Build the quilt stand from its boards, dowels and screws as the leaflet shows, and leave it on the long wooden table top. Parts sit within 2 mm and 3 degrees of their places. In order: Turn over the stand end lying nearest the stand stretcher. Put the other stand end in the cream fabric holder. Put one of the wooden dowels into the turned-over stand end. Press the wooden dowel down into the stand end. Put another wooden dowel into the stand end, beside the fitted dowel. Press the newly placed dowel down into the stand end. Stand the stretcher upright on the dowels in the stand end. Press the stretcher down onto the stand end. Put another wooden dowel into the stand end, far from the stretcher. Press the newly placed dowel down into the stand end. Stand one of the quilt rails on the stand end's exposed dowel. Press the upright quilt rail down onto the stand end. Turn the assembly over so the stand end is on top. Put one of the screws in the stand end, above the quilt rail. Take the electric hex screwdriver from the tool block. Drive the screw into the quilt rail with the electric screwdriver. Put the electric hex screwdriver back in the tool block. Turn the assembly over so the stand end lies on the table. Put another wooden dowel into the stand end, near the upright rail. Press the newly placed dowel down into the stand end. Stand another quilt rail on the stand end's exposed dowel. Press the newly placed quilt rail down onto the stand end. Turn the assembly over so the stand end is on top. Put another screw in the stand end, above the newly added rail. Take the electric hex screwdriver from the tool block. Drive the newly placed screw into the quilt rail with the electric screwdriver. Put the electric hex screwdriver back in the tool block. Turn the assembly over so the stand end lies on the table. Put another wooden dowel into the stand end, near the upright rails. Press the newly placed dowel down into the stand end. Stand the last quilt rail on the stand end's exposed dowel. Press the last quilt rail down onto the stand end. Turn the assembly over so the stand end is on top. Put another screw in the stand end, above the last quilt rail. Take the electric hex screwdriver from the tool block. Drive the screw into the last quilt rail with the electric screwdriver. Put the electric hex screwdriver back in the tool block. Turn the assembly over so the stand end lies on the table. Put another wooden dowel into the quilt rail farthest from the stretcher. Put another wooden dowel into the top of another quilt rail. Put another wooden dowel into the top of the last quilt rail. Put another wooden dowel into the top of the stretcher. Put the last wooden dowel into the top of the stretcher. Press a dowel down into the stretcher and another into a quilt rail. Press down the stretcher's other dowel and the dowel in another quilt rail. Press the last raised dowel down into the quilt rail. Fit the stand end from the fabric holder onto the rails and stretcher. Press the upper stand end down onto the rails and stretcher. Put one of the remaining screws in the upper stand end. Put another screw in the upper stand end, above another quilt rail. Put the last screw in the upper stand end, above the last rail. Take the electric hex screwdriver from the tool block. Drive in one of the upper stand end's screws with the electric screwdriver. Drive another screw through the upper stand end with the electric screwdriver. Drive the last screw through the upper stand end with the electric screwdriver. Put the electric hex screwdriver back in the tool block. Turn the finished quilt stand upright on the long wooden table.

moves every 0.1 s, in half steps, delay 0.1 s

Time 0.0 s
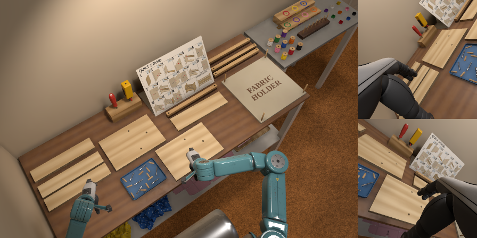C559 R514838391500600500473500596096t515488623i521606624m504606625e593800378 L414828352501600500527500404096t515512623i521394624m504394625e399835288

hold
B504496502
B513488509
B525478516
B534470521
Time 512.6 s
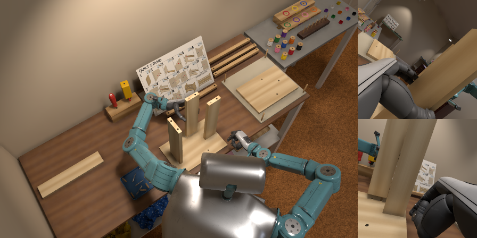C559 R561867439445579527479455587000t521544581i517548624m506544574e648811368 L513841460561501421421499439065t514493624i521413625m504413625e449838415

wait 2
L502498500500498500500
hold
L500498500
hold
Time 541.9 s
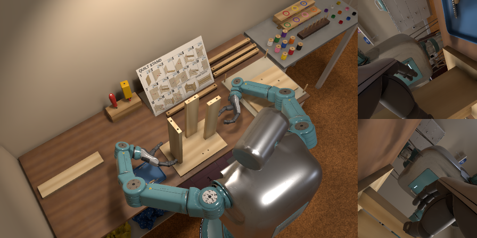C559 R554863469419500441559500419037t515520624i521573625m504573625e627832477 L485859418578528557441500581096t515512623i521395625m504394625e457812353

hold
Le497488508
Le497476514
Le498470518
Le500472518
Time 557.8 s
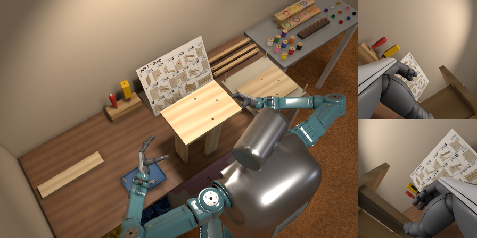C559 R561838471419495442442502581038t515520624i521573625m504573625e679819460 L476828410579478557558498419096t515513623i521394624m504394625e462803304

L500500500
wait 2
B497502496
B488509485
B476518469
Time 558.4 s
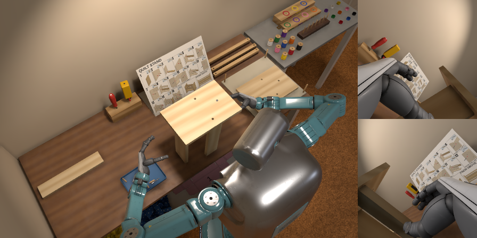C559 R562838471418495442442502582038t515520624i521573625m504573625e681819456 L477828411579478557558498418096t515513623i521394624m504394625e461803304

R501496494502500500500 B465527455
B458533447
B456534444
B459532447
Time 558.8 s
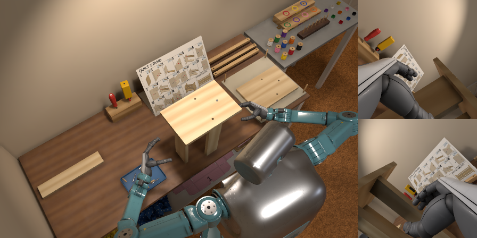C559 R577838453411496454454501589038t515520624i521573625m504573625e693819420 L484828406586477545546498411096t515513623i521394624m504394625e453803303

B466527456
B476519468
B489509484
hold
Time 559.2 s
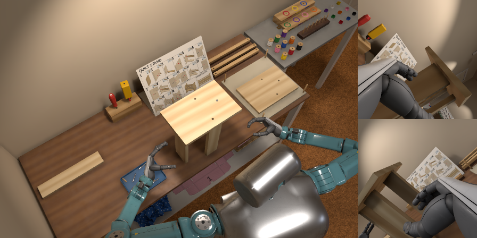C559 R587838436406496466465501594038t515520624i521573625m504573625e698819394 L489828400591477534535498406096t515513623i521394624m504394625e447803302

hold
hold
hold
hold
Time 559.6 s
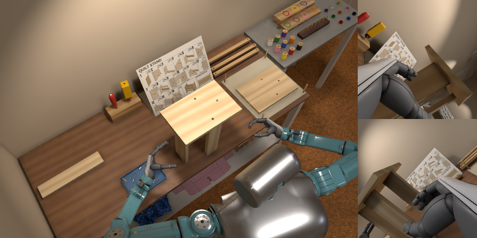C559 R587838437406496465465501594038t515520624i521573625m504573625e697819395 L489828401591477534535498406096t515513623i521394624m504394625e447803303

hold
hold
Li499500500m500503500
Li498500500m500519498
Li496500500m501547483
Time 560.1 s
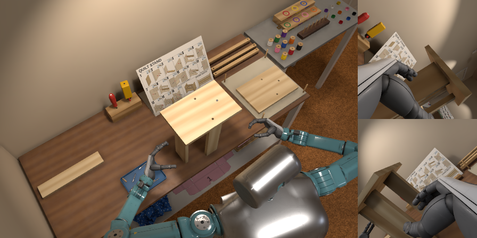C559 R587838437406496465465501594038t515520624i521573625m504573625e697819395 L489828401591477534535498406096t515513623i520394624m504400625e447803303

Li495500500m502556460
Lm502540455
Lm502516467
Lm501503486
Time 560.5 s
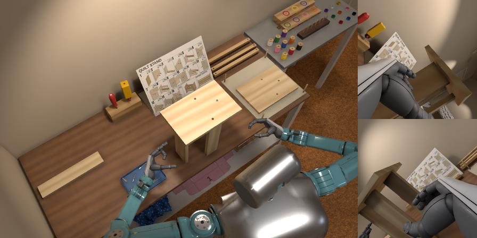C559 R587838437406496465465501594038t515520624i521573625m504573625e697819395 L489828401591477534535498406072t515512623i516395624m506456579e447803303

Lm500500495
hold
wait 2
L494508497492494501500t500496502i500510502
L488516495482490502500t500490502
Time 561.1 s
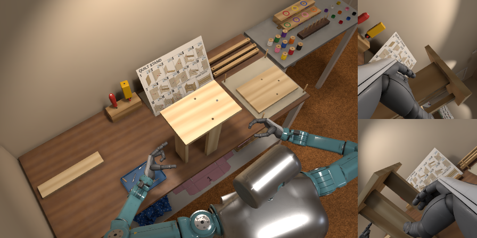C559 R587838437406496465465501594038t515520624i521573625m504573625e697819395 L489828401591478535535497406072t515512623i515395624m506456574e447803302

L481524490471484506500t500487501i500509501
L475530490463478507500t500488501i500505500
L471536489457474508500t500493499i500504500
L471538489455474508500t500502500i500505501
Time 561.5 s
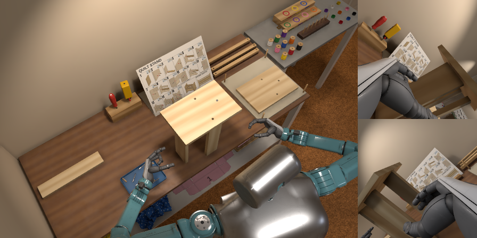C559 R587838437406496465465501594038t515520624i521573625m504573625e697819395 L484834400586491550547479415052t515498625i516407625m506456574e450801291

L471540489453472510500t501486501i501521500m500500498
L469540489453472510500t500497500i500503500m500501500
L467540489453472510500t501480498i501515499m500500498
L469540491453472510500t502468493i502526494m500500497e498466502
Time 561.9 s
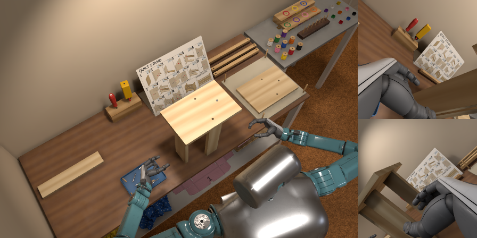C559 R587838437406496465465501594038t515520624i521573625m504573625e697819395 L477844398574515565564457437039t516491626i516418626m506457573e453797286

L470538493453472510500t499505499i499494499m500500501
L470538493453472508500t499519500i498480500
L470540493453472508500m500500502
L470540493453472510500m500500501
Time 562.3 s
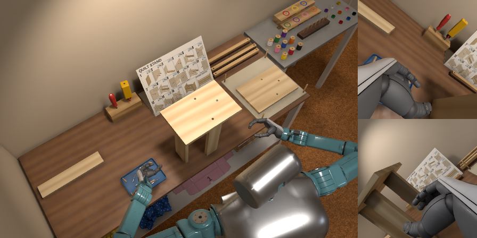C559 R587838437406496465465501594038t515520624i521573625m504573625e697819395 L469854397557546568578444473043t515493624i515412625m506457574e451795289

L468540493453472510500t500504500
L468540495451472510500
L468540495451472510500
L468540497453472510500
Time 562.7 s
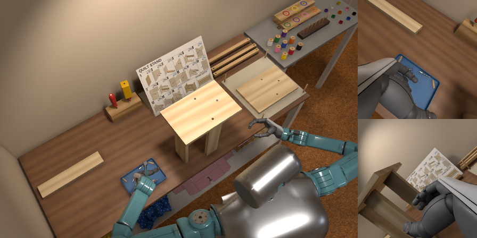C559 R587838437406496465465501594038t515520624i521573625m504573625e697819395 L463862395542568560584445504049t515497624i515410625m506457574e448801300

L468540497453472510500
L470542497451472510500
L470542497453472510500
L470542497453472510500
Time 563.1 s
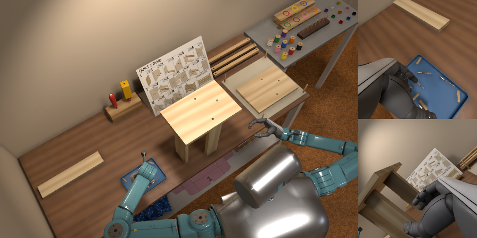C559 R587838437406496465465501594038t515520624i521573625m504573625e697819395 L457871394527588540582458537049t515497624i515410625m506457574e446808317

L472536498459476509500
L478530498467480507500
L484520499477486506500
L490514499484492505500
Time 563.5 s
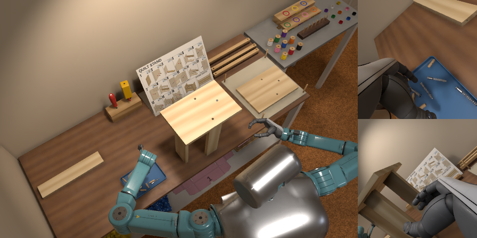C559 R587838437406496465465501594038t515520624i521573625m504573625e697819395 L451879392517597517576476561049t515497624i515410625m506457574e448813330

L496506500492496501500
hold
hold
L500510502
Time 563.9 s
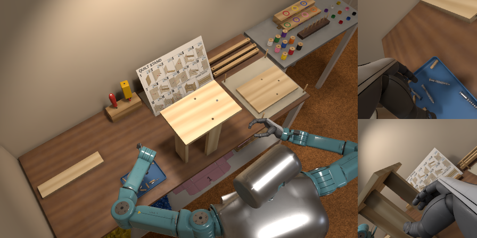C559 R587838437406496465465501594038t515520624i521573625m504573625e697819395 L450880392516598513575479563049t515497624i515410625m506457574e449813332

L500520502500498502500
L500520502
L500514500
L500512500
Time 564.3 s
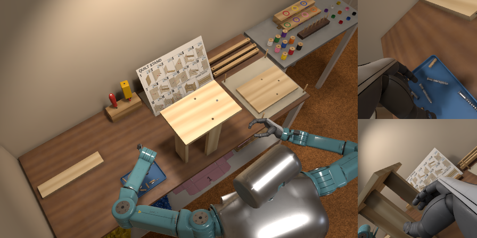C559 R587838437406496465465501594038t515520624i521573625m504573625e697819395 L450884393515598513574480564049t515497624i515410625m506457574e449815333

L500512500
L504508504
L509502509
L515500513
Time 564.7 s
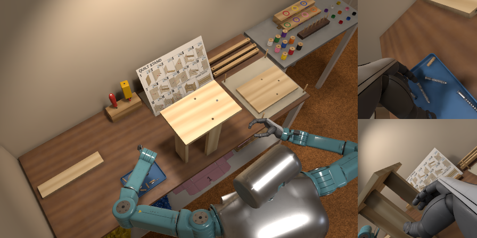C559 R587838437406496465465501594038t515520624i521573625m504573625e697819395 L451885393515598513574480564049t515497624i515410625m506457574e450816334

L519500516
L521500518
L521500518e504498520
L521500518
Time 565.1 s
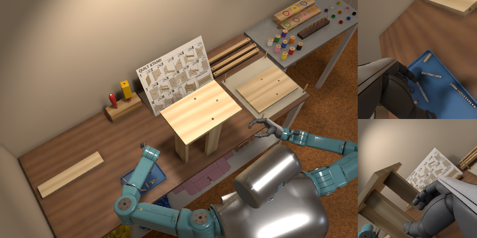C559 R587838437406496465465501594038t515520624i521573625m504573625e697819395 L455885397515598514574480564049t515497624i515410625m506457574e451816338

L521500518
L521500518
L519500518
L521500518
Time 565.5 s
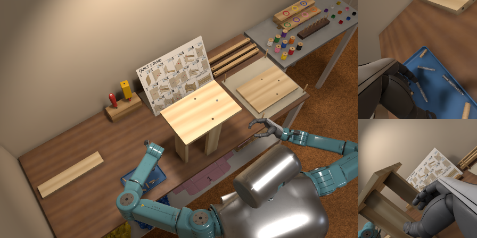C559 R587838437406496465465501594038t515520624i521573625m504573625e697819395 L459885400515598513574480564049t515497624i515410625m506457574e453817343

L519500516
L511496509
L504492502
L500482500
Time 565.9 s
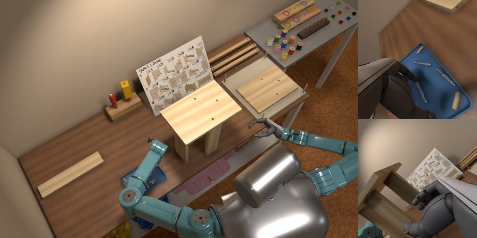C559 R587838437406496465465501594038t515520624i521573625m504573625e697819395 L462885403515598513574480564049t515497624i515410625m506457574e454817345

L498472500
L498464498
L498462498
L498474498
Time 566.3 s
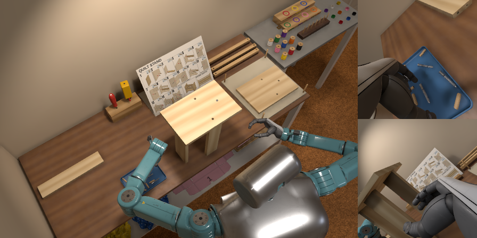C559 R587838437406496465465501594038t515520624i521573625m504573625e697819395 L461879402515598513574480564049t515497624i515410625m506457574e453815344

hold
hold
hold
L492504497500508502500t500497497i500506492
